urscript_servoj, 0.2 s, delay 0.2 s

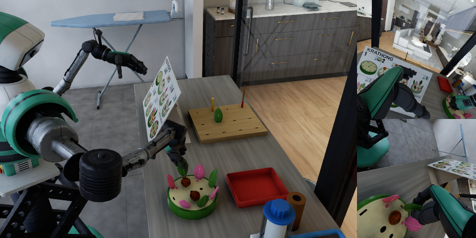R joints 54 93 -61 116 97 -51 -70, 427 -377 100, 30 -32 -90, 19 94 -27, 2, tips 15 36 124, 23 54 126, 6 52 125, -10 42 58, -22 41 52. L joints 44 21 -17 115 61 -77 59, 502 9 325, -12 -85 -51, -99 13 2, 96, tips 15 12 123, 21 -106 124, 4 -106 125, -13 -107 122, -28 -104 102. Torso joints 259. Base. Camera -157 -1032 867, 55 63 -54, 74 -67 -3
servoj([0.9434, 1.6305, -1.0646, 2.0187, 1.6986, -0.8841, -1.2199]) # right
rq_move(249) # right
set_thumb([0.015, 0.036, 0.124]) # right
set_index([0.023, 0.054, 0.126]) # right
set_middle([0.006, 0.052, 0.125]) # right
set_ring([-0.010, 0.042, 0.058]) # right
set_little([-0.022, 0.041, 0.052]) # right
servoj([0.7600, 0.3673, -0.2907, 2.0104, 1.0685, -1.3401, 1.0324]) # left
rq_move(0) # left
set_thumb([0.015, 0.012, 0.123]) # left
set_index([0.021, -0.106, 0.124]) # left
set_middle([0.004, -0.106, 0.125]) # left
set_ring([-0.013, -0.107, 0.122]) # left
set_little([-0.028, -0.104, 0.102]) # left
set_torso([0.259])
set_base([0.000, 0.000, 0.0000])

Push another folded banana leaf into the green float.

servoj([0.9337, 1.6242, -1.0717, 2.0123, 1.6912, -0.8700, -1.2230]) # right
rq_move(255) # right
set_thumb([0.014, 0.043, 0.122]) # right
set_index([0.022, 0.051, 0.124]) # right
set_middle([0.006, 0.047, 0.123]) # right
set_ring([-0.010, 0.042, 0.057]) # right
set_little([-0.021, 0.041, 0.052]) # right
set_base([0.000, 0.000, -0.0003])
